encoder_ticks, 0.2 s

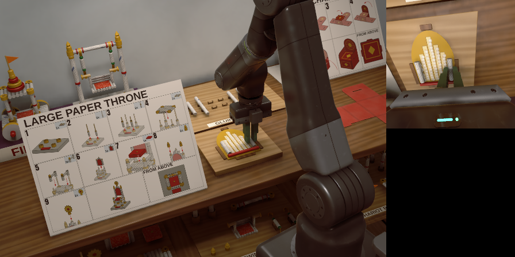R joints 2 33 103 0 44 8, 465 -78 820, 0 1 -100, -18 -98 -1, 11. Torso joints 370. Base. Camera -441 573 1628, 73 -38 -56, -50 -86 -8
2071,2424,3219,2053,2550,2141,11,370,0,0,2048

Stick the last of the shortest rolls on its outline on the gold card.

2068,2424,3223,2048,2543,2146,8,370,0,0,2048
